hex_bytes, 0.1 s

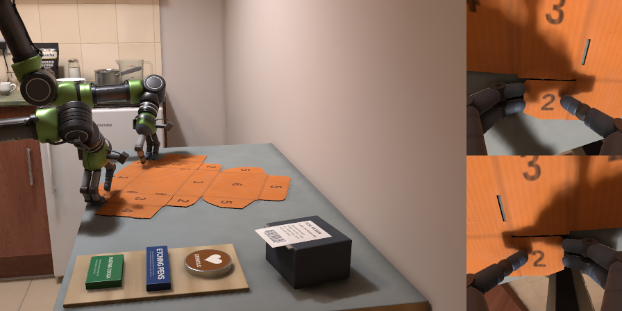R -332 440 1189, 3 99 13, -19 14 -97, 42, tips 0 -29 129, 12 30 131, -12 30 131. L -273 439 1495, -2 99 -13, -19 -13 -97, 43, tips 0 29 130, 12 -31 131, -12 -31 131. Base. Camera 444, 0 27 96, 100 0 0

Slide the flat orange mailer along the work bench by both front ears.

7ED8507F37FC7ED779B1C800800800800800800800800800748851811802814776C6B800800800800800800800800800800800800
